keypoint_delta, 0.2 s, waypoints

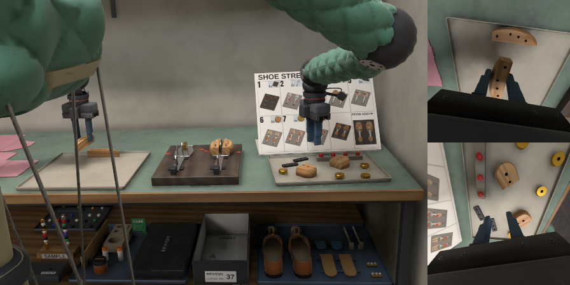R 292 414 1352, 0 100 0, 30 0 -96, 33. L -466 410 1488, 0 100 0, 98 0 -22, 34. Base. Camera 507, -1 29 96, 100 5 0

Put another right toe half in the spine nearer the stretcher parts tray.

R501501500500500500500500500 L540480500464500501536500499 B500500500
